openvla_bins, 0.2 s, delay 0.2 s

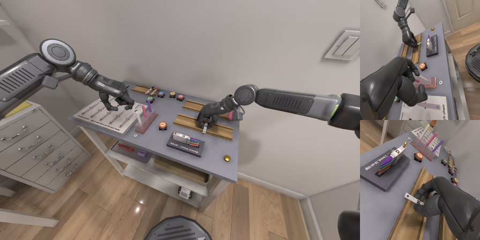R 123 27 574, -5 70 71, -94 -28 21, 11, tips 15 34 125, 24 59 126, 6 60 126, -10 40 66, -21 39 59. L -223 -37 466, 4 70 71, -100 8 -3, 13, tips 17 -27 106, 18 -67 107, 7 -43 74, -9 -40 66, -21 -39 59. Base. Head -8 38. Camera 448, 2 -71 -71

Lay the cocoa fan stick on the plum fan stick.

128 123 123 128 128 128 0 128 128 128 128 128 128 128 128 128 128 128 127 128 128 128 128 128 128 128 128 128 34 128 128 128 128 128 128 128 128 128 128 128 128 128 128 128 128 128 128 128 128
